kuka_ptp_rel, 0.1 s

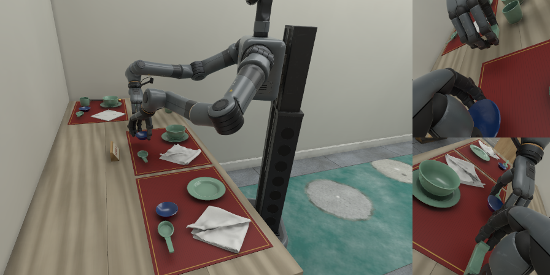R joints 56 20 -40 66 85 -86 -68, 597 2 863, 0 0 -100, -36 93 0, 47, tips 17 15 124, 26 78 125, 6 79 125, -15 73 121. L joints 23 63 -43 119 48 -51 21, 535 174 839, 0 -1 -100, -81 58 0, 54, tips 17 -11 124, 27 -81 125, 6 -82 125, -15 -76 121. Torso joints 639. Base. Camera 202 1189 1319, 5 -91 -42, -100 -7 5

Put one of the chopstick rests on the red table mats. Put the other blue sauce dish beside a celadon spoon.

R: PTP_REL {A1 -0.21, A2 -1.67, A3 -0.82, A4 -3.23, A5 -0.52, A6 1.21, A7 -2.59}
R: GRIP(32.8)
L: PTP_REL {A1 -1.49, A2 0.65, A3 0.06, A4 -0.03, A5 -0.40, A6 1.38, A7 -0.48}
L: GRIP(39.5)
